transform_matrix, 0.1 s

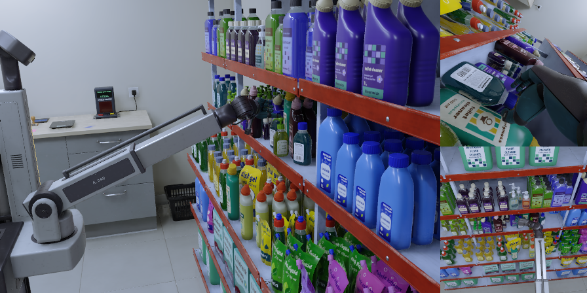R 928 72 466, 96 14 -26, -15 99 0, 52, tips 15 14 122, 21 81 123, 4 81 123, -13 82 119, -28 83 106. Base. Camera 328 -1575 832, 21 94 -27, 97 -23 -4
matrix: -0.258 -0.145 0.955 0.928 -0.039 0.989 0.140 0.072 -0.965 -0.001 -0.261 0.466; gripper: 0.052; thumb: 0.015 0.014 0.122; index: 0.021 0.081 0.123; middle: 0.004 0.081 0.123; ring: -0.013 0.082 0.119; little: -0.028 0.083 0.106
base: 0.000 0.000 0.000

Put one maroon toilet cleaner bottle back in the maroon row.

matrix: -0.246 -0.147 0.958 0.924 -0.038 0.989 0.142 0.073 -0.968 -0.002 -0.249 0.467; gripper: 0.057; thumb: 0.015 0.011 0.122; index: 0.021 0.085 0.123; middle: 0.004 0.085 0.123; ring: -0.013 0.085 0.119; little: -0.028 0.085 0.106
